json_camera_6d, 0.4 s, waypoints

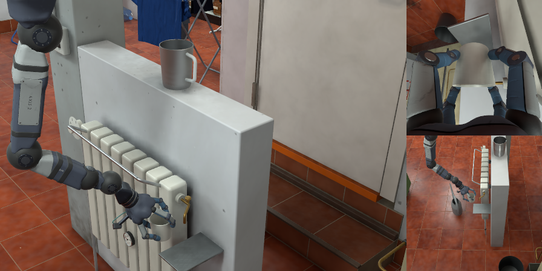R -136 291 1731, 57 60 57, 27 -79 55, 73, tips 0 -45 147, 45 0 147, 0 44 146, -44 0 146. Base. Camera 1886, 1 -88 -47
{"arm": {"position": [-0.136, 0.291, 1.731], "rotation": [-0.778, 0.159, 0.608, 0.273, -0.786, 0.555], "gripper": 0.073, "thumb": [0.000, -0.045, 0.147], "index": [0.045, 0.000, 0.147], "middle": [0.000, 0.044, 0.146], "ring": [-0.044, 0.000, 0.146]}, "base": [0.000, 0.000, 0.000]}

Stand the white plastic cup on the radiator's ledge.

{"arm": {"position": [-0.137, 0.349, 1.760], "rotation": [-0.778, 0.158, 0.607, 0.274, -0.785, 0.555], "gripper": 0.059, "thumb": [0.000, -0.038, 0.146], "index": [0.035, -0.001, 0.145], "middle": [0.000, 0.036, 0.145], "ring": [-0.035, 0.000, 0.145]}, "base": [0.000, 0.000, 0.000]}
